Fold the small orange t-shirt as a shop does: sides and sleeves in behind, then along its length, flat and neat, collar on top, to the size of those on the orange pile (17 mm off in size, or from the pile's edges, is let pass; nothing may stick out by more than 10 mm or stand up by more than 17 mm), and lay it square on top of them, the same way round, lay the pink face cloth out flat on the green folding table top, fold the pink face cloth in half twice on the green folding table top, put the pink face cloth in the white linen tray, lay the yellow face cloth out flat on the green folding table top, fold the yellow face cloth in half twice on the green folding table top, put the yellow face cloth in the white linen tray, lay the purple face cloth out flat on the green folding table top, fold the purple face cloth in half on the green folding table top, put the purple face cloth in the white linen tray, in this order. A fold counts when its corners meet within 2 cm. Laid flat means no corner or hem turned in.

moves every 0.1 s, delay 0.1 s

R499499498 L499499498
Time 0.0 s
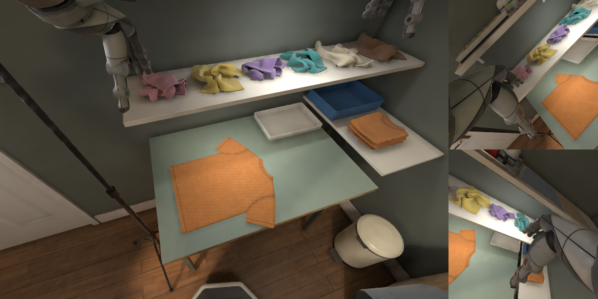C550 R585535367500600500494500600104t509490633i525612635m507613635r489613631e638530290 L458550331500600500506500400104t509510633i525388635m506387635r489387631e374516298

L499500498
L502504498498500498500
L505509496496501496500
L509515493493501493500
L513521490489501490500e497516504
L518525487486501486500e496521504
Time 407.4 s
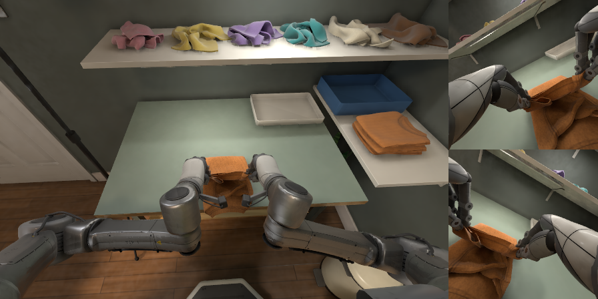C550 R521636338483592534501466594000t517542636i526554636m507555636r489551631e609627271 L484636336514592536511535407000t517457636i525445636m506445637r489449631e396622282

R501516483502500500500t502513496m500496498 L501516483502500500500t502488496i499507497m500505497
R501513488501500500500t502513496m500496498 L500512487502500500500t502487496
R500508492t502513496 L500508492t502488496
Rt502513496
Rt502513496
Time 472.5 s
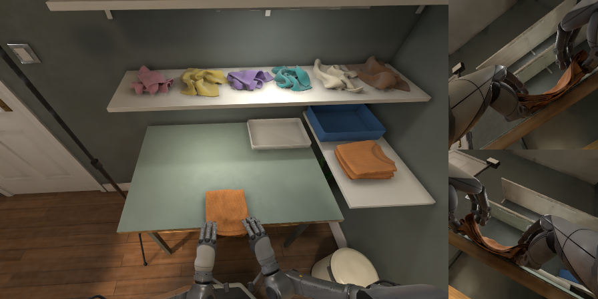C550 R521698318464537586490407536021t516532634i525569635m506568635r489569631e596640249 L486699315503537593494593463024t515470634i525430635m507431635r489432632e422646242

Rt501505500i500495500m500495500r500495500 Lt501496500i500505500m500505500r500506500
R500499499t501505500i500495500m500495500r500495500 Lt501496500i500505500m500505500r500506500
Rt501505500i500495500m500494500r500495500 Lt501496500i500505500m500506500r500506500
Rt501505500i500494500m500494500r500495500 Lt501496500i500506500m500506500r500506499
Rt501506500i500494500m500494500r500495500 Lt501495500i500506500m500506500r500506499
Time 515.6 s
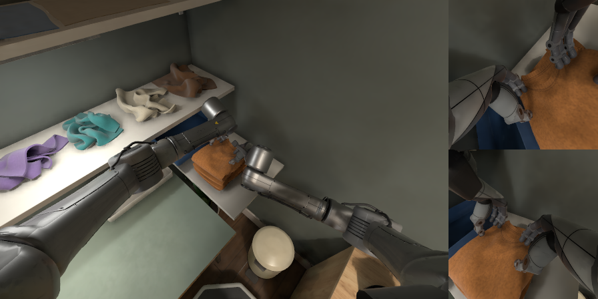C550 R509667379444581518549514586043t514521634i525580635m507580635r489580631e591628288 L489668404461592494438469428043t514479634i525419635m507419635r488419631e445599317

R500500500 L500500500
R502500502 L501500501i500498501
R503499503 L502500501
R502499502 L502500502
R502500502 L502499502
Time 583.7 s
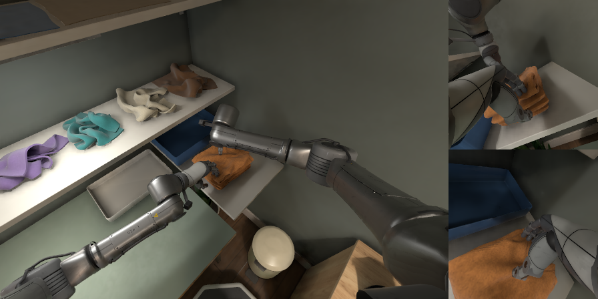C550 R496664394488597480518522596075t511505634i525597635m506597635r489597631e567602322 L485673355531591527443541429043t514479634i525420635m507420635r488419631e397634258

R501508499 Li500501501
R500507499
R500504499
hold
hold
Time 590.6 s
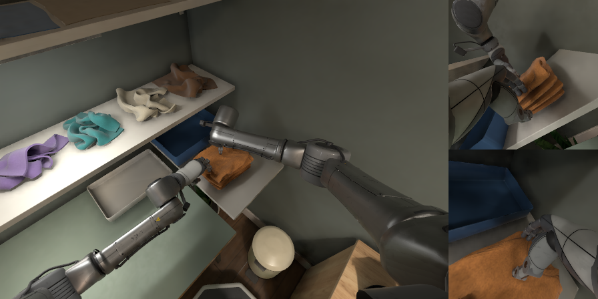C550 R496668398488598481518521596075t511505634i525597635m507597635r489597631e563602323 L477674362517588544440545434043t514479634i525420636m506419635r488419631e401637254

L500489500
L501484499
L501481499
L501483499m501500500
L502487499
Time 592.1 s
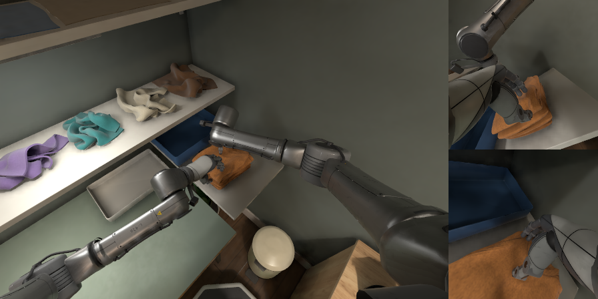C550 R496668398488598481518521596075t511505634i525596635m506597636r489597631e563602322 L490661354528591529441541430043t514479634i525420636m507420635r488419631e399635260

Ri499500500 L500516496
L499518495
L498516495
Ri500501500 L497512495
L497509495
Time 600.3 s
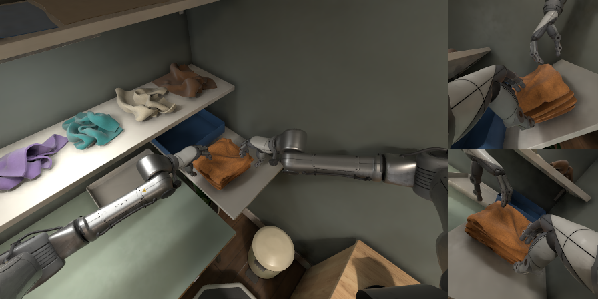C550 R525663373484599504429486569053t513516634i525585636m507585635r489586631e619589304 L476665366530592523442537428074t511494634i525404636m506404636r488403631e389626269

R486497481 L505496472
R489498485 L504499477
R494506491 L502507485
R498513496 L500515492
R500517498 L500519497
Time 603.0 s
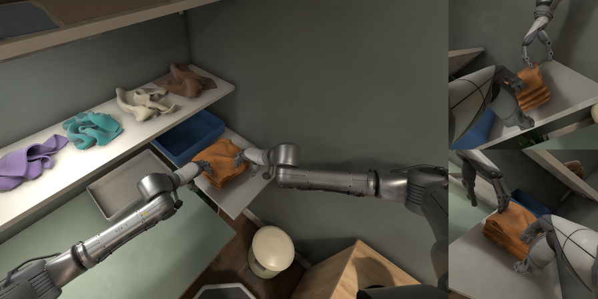C550 R520669365484599504429486569053t513516634i525585636m506585636r488586631e617598300 L477671353530592523442537428074t511494634i524403636m506404636r488403631e391631257

R497484496i500501500m500501500r500501500 L503482496
R493488494 L507488493
R486491488 L513493488
R481493484 L519494483
R484496485 L517496484
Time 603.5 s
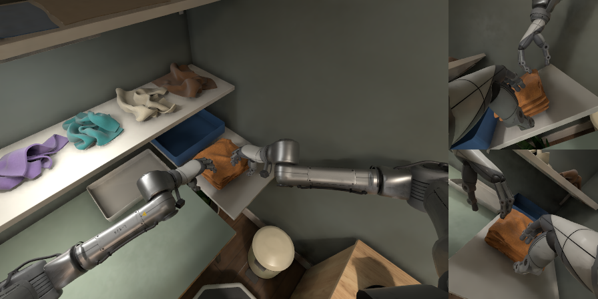C550 R515662361484599504429486569054t513516634i525586636m506586636r488586631e618596301 L482664350530592523442537428074t511494634i524404636m506404636r488403631e391632257

R489499490 L512500489
R494509494 L505510493
R498519497 L501519496
R500520498 L499521497
R501515498 L499517498
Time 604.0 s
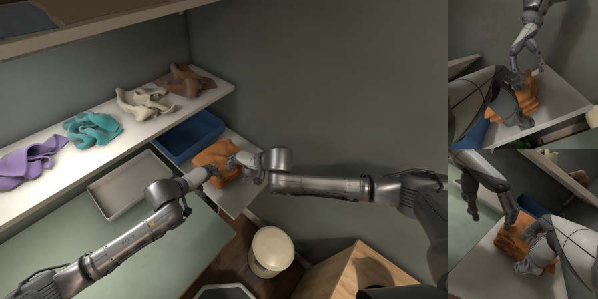C550 R511667358484599503429486569054t513516634i525586636m506586636r488587631e614602300 L486669346530592523442537428074t511494634i524404636m506404636r488403631e396636252

R502510497 L499512498
R502507498 L499509498
R501504498i499499500 L500505499
Rm500499500
L499502500i501501500m500501500
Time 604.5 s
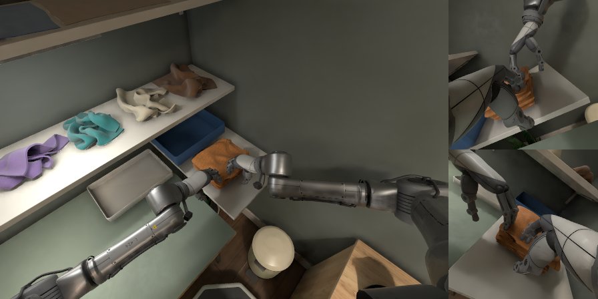C550 R512671358484599504429486569054t513516634i525586636m507587635r488587631e614605298 L486674346531592523442538428075t511494634i524403636m507403635r488403631e397637251

Rm500498500
Lm500502500
hold
Rm500498500 Li500501499m499502500
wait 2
R500495499m500497500 L500495499i499500500m499503500
R500488499 L500489499
R500480499 L499484499m499502501
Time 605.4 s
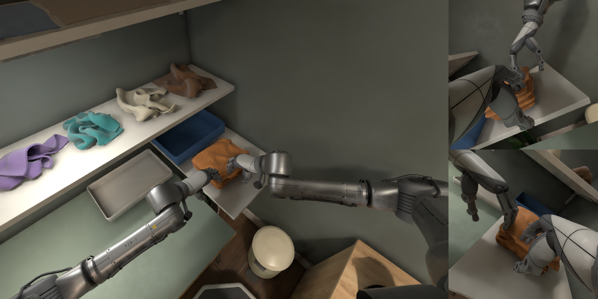C550 R512670358484599504429486569054t513516634i525586636m507586635r488587631e614605298 L486674345531592523442538428075t511494634i525404635m506403635r488403631e397637251

R501476500m500501500 L499479499i500500501
R503475501500503499500e505485507 L496480496502499500500m501499500
R506477504501506499500e504489504 L491482493504497500500
R510479509502510498500m500501500 L486484489506495499500
R514481513502513497500 L482486486508494498500m500499500
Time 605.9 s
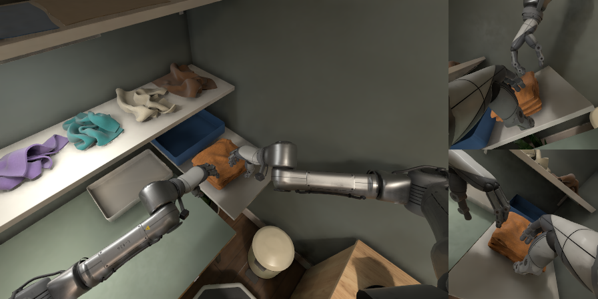C550 R514659358485599505433486572053t513516634i524585636m507585635r488587631e617599300 L484665344530592526443539428074t511494634i525403636m507404635r488403631e395636249

R516483515502515497500 L479488485510494498500
R517486516502516497500 L478490485510494498500
R516489516501514499500 L480493487509495497500
R516492516500512500500 L482495490508497497500
R517494517499512500500 L483496492507497496500
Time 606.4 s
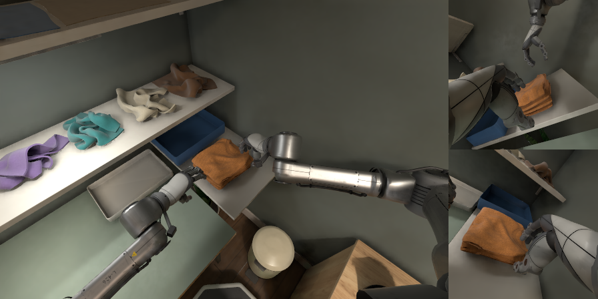C550 R524650369491599511456486589053t513516634i524585636m507586635r488587631e618599299 L472658338530584545454555430074t511494634i525403636m507403635r488403631e396638228

R517495517499511501500 L483497492507498496500
R516496516499510502500 L485497493506499496500
R514497514499508501500 L486498494505499497500
R511498511499506501500 L490499496504499497500
R508498508499505501500e501496502 L492500497503499498500
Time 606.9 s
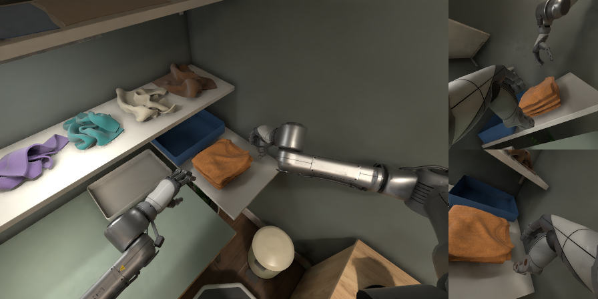C550 R532649378490599510473488595053t513516634i524585636m507586635r488587631e618598299 L464656335534576555459565436074t511494634i525403636m507403635r488403631e395637216

R505499503 L496500498502500499500
hold
R500499499501500500500
hold
hold
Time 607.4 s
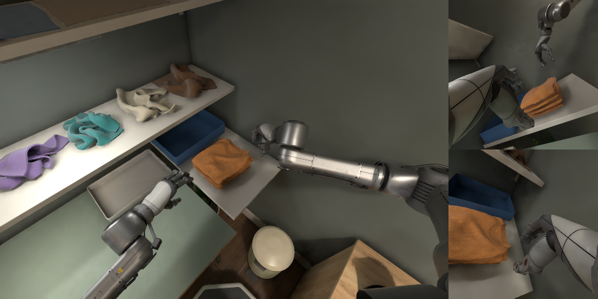C550 R534649379490599510476488596053t513516634i524585636m507586635r488587631e619597299 L462656334535574557460567437074t511494634i525403636m507403635r488403631e395636213

R499502494499497499500t500502500i500498500m500498500r501498500
R499505488497493497500t501505500i500495500m500495500r501495500
R500507484497489496500t500501500i500499500m500499500r500495500
R500510482496487496500t500505499i500497500m500499500
R500512482496487496500t500502500m500499500
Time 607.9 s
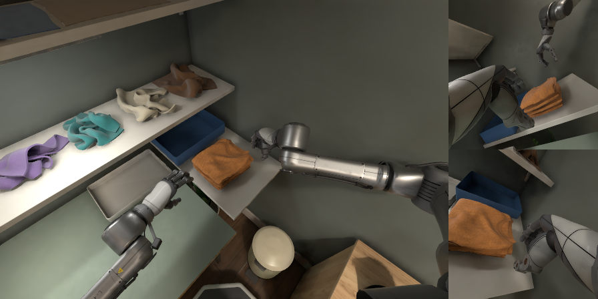C550 R534652374493600505464493593048t513519634i524582636m507583635r489582631e620595299 L462656334535574557460567437074t511494634i525403636m507403635r488403631e395636213

R500514484496487496500t500504500r500499500
R500515488496487498500t500508499i500495499m500497499
R500516492496488499500t500499500i501500500m500499500
R501517495496488500500t500497500m500499500
R501519498496488501500
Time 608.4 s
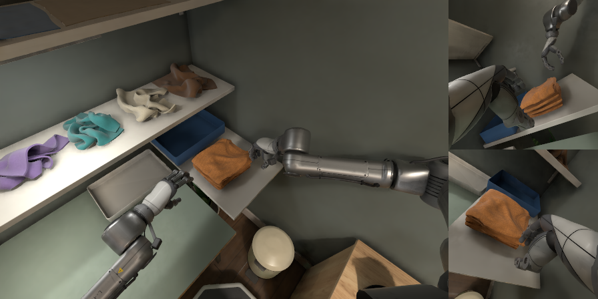C550 R534661367498600497442502582040t514524634i525579635m507581635r489581631e622591300 L462656334535574557460567437074t511494634i525403636m507403635r488403631e395636213

R501520499497488502500i500501500
R501521500498489502500
R500519500498493502500
R499515500499496501500
R497510502
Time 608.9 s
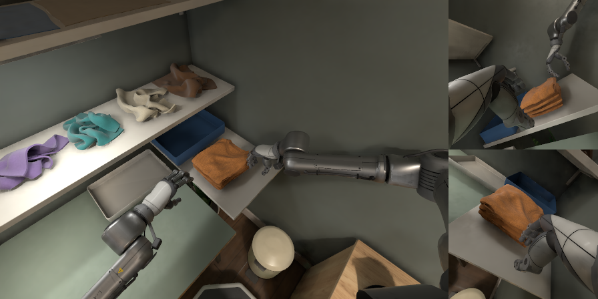C550 R534672367497600491428504570043t514521634i525580635m507580635r489581631e620589304 L462656334535574557460567437074t511494634i525403636m507403635r488403631e395636213

R496506503
R497502501
R499500500
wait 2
R499499499
R498498500e498496505
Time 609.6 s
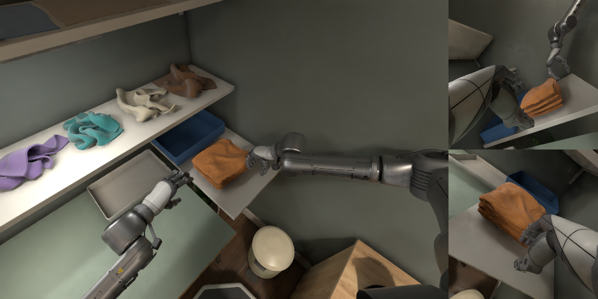C550 R533674369497600491428504569043t514521634i525580635m507580635r489581631e618590305 L462656334535574557460567437074t511494634i525403636m507403635r488403631e395636213

R497498501e497496506
R497497503e497498504
R497497502
R496497502
R496497502
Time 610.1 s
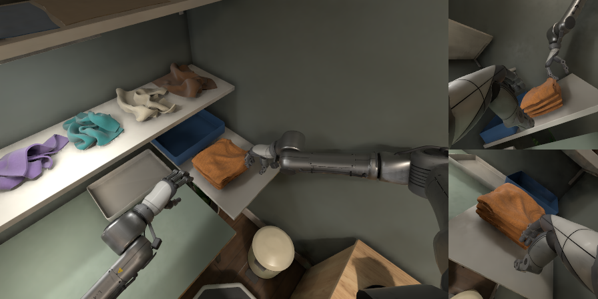C550 R532673370497600491428504569043t514521634i525580635m507580635r489581631e617589307 L462656334535574557460567437074t511494634i525403636m507403635r488403631e395636213

R496497501
R497497501
R497496502
R497496502
R497497502
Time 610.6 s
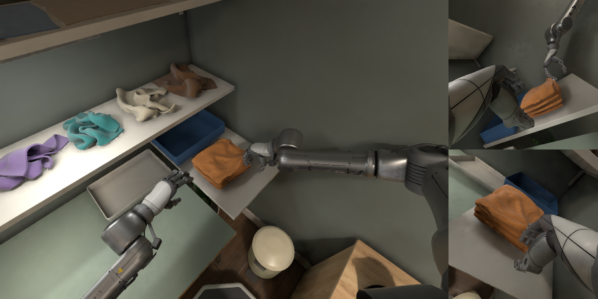C550 R530672371497600491428504569043t514521634i525580635m507580635r489581631e615589308 L462656334535574557460567437074t511494634i525403636m507403635r488403631e395636213

R497498502
R498498501
hold
Rm500501501
hold
hold
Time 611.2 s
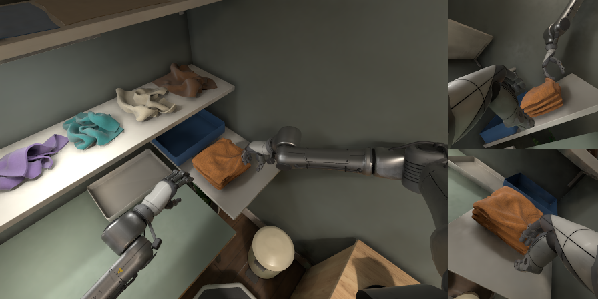C550 R529671373497600491428504569043t514521634i525580635m507580635r489581631e614589309 L462656334535574557460567437074t511494634i525403636m507403635r488403631e395636213

R504499495m500501500
R508498491
R511495489
R512491489m500499500
R512486492
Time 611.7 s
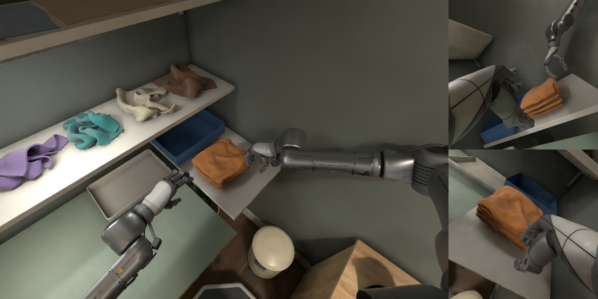C550 R533670369497600492428503569044t514521634i525580635m507581636r489581631e618588307 L462656334535574557460567437074t511494634i525403636m507403635r488403631e395636213

R510482496
R508481501500501500500
R506483503500503500500
R504484504501507500500
R504485505503510500500
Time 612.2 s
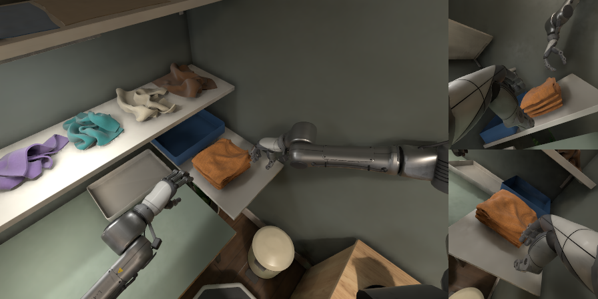C550 R537662369496600492429503571043t514521634i525580635m507580636r489581631e623582304 L462656334535574557460567437074t511494634i525403636m507403635r488403631e395636213

R503486506504513500500
R501488508504516500500
R499490509505517501500
R499491509505516500500
R499493507504514500500
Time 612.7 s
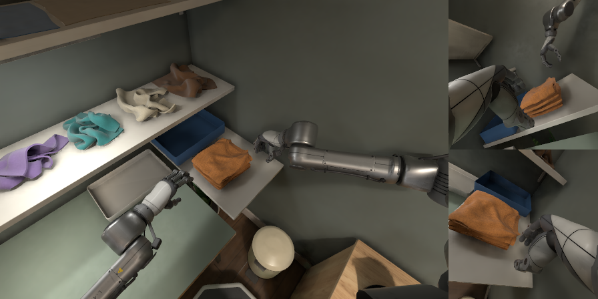C550 R538655374494600501453497588043t514521634i525580635m507580636r489581631e624588300 L462656334535574557460567437074t511494634i525403636m507403635r488403631e395636213

R498495505503510500500
R498498502502505500500
hold
hold
hold
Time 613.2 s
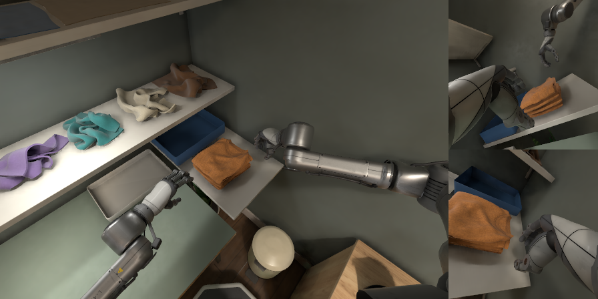C550 R538653377495600505464493593043t514521634i525580635m507580636r489581631e622593299 L462656334535574557460567437074t511494634i525403636m507403635r488403631e395636213

R496499498500499500500 L505499501499500500500
R491499497500497500500 L512499503497501501500
R488500497500494500500e495496508 L517500506496502502500
R486501497499493500500 L520500509495502503500
R487501497500493500500 L521501509494503503500
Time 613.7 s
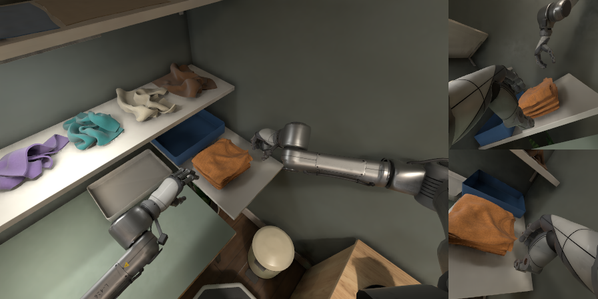C550 R534654376494600504458494591043t514521634i525580635m507580636r489581631e621593300 L468656337535578553458563435074t511494634i525403636m507403635r488403631e396637218

R487501496500492501500 L520502509493503503500
R489501496500492501500 L519502510493503503500
R490502497500492501500 L519502510494503502500
R490503498501492501500 L517503511494503502500
R491504498501491502500 L517504512493504503500e496495539
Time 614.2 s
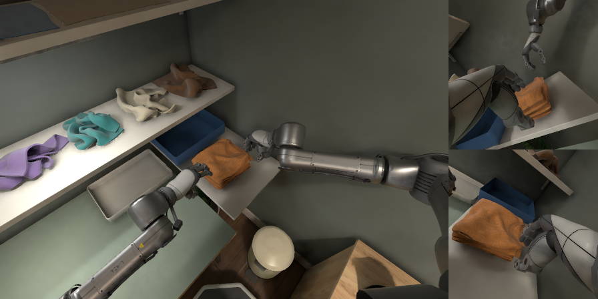C550 R528655375493600503447493584043t514521634i525580635m507580636r489581631e619592303 L478658341533585542452553430074t511494634i525403636m507403635r488403631e397639234

R492507498500490503500 L516505514492504503500
R493510499501490504500 L515507515492504503500
R494514499502490505500 L514509514493505503500
R497518498501491505500 L512511511494505502500
R498518498501495503500 L506515505496503501500
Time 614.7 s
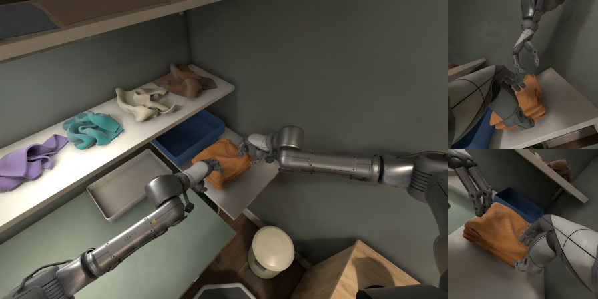C550 R524662374486599503431488572043t514521634i525580635m507580636r489581631e617592304 L488664349531592526443539428074t511494634i525403636m507403635r488403631e397636254

R499517498 L501519500
R501515498 L499518498
R504513498 L498516497
R505509498 L498513498
R506507499 L499509499
